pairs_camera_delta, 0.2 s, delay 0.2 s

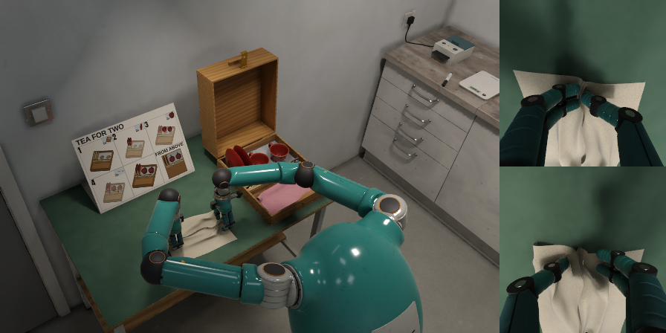R -105 209 1816, -5 71 70, 57 59 -57, 37, tips 0 -28 145, 12 26 146, -12 26 147. L -275 275 1742, -4 72 69, -47 -63 62, 0, tips 0 5 141, 12 -11 144, -12 -10 144. Base. Camera 1446, 5 -71 -70

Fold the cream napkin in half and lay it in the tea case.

R: position x=-2 y=+3 z=+7 rotation rx=-0.4 ry=+0.3 rz=-0.4 grip=-37 thumb thumb_x=+0 thumb_y=+25 thumb_z=-9 index index_x=+0 index_y=-19 index_z=-6 middle middle_x=+0 middle_y=-19 middle_z=-6 | L: position x=-2 y=+3 z=+5 rotation rx=+0.1 ry=+0.0 rz=+0.1 thumb thumb_x=+0 thumb_y=-16 thumb_z=-9 index index_x=+0 index_y=+16 index_z=-7 middle middle_x=+0 middle_y=+16 middle_z=-6
